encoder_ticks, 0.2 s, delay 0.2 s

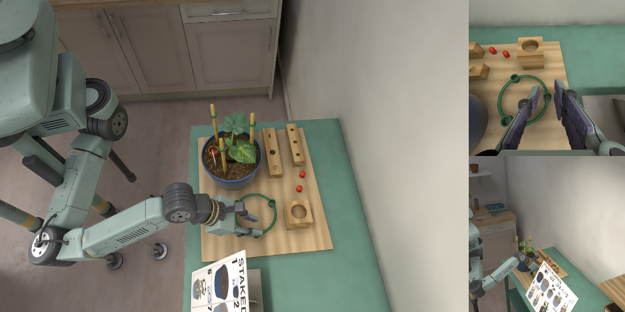R joints 119 79 -71 123 -100 71 16, 575 -388 99, 65 -16 -75, -24 -97 0, 27. Torso joints 589. Base. Camera 500 -605 881, 9 49 -87, 97 -25 -4
3407,2949,1235,3451,906,2857,2231,27,589,0,0,2048

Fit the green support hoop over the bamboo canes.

3410,2875,1186,3456,825,2850,2212,33,590,0,0,2048
